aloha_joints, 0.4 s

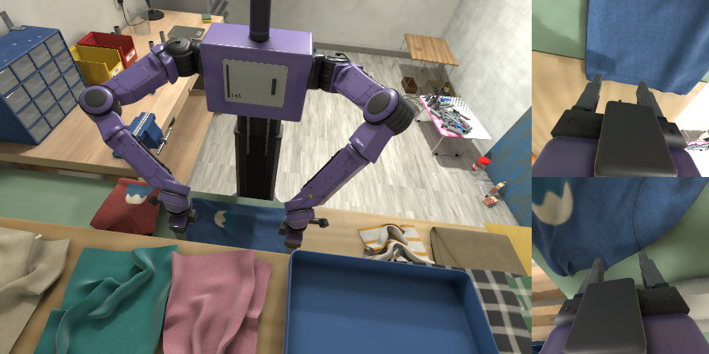R joints 76 44 74 99 -82 -80 -8, 470 -180 837, 0 0 -100, 100 0 0, 64. L joints 107 24 32 98 -63 -45 -20, 473 177 837, 0 0 -100, -100 0 0, 64. Torso joints 828. Base. Camera 913 91 1686, -65 -2 -76, -11 99 6
[1.875, 0.415, 0.561, 1.717, -1.097, -0.794, -0.342, 0.68, 1.334, 0.773, 1.300, 1.733, -1.429, -1.391, -0.139, 0.68, 0.828, 0.000, 0.000, 0.000]

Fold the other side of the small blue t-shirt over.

[1.782, 0.372, 0.554, 1.637, -1.143, -0.745, -0.337, 0.68, 1.269, 0.730, 1.286, 1.658, -1.500, -1.312, -0.172, 0.68, 0.828, 0.000, 0.000, 0.000]
